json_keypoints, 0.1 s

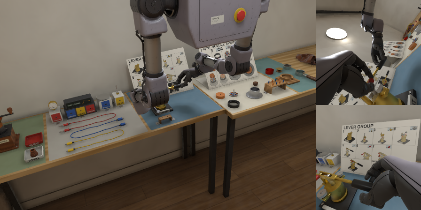R 505 -117 921, 1 64 -77, 100 -2 0, 34, tips 15 22 124, 23 71 125, 5 71 125, -11 40 66, -27 38 59. L 438 45 918, 65 -44 -62, -21 67 -71, 0, tips 14 -35 124, 21 -57 125, 5 -44 63, -12 -42 56, -28 -40 51. Base. Camera -828 550 1669, 80 -30 -51, -40 -91 -8
{"right": {"points": [503.5, -193.8, 1013.3, 477.9, -116.3, 921.1, 532.2, -117.3, 921.2], "thumb": [15.4, 21.9, 123.9], "index": [22.7, 71.2, 125.3], "middle": [5.0, 71.3, 124.9], "ring": [-11.3, 40.0, 65.9], "little": [-27.1, 37.8, 59.3]}, "left": {"points": [360.5, 98.4, 992.1, 436.2, 52.0, 910.7, 440.6, 38.3, 925.2], "thumb": [14.1, -35.2, 123.7], "index": [21.3, -57.0, 124.9], "middle": [5.0, -44.4, 62.9], "ring": [-11.7, -42.3, 56.4], "little": [-27.7, -39.7, 50.8]}, "base": [0.0, 0.0, 0.000]}

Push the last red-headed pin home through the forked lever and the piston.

{"right": {"points": [503.7, -194.0, 1013.3, 478.2, -116.6, 921.1, 532.6, -117.7, 921.2], "thumb": [15.4, 22.0, 123.9], "index": [22.8, 71.2, 125.3], "middle": [5.0, 71.3, 124.8], "ring": [-11.3, 40.0, 66.1], "little": [-27.1, 37.8, 59.4]}, "left": {"points": [366.9, 67.6, 1001.4, 444.1, 39.9, 913.3, 448.7, 24.1, 924.6], "thumb": [18.4, -50.3, 118.7], "index": [20.4, -41.8, 118.4], "ring": [-11.5, -41.5, 57.0], "little": [-27.4, -39.8, 50.7]}, "base": [0.0, 0.1, 0.000]}
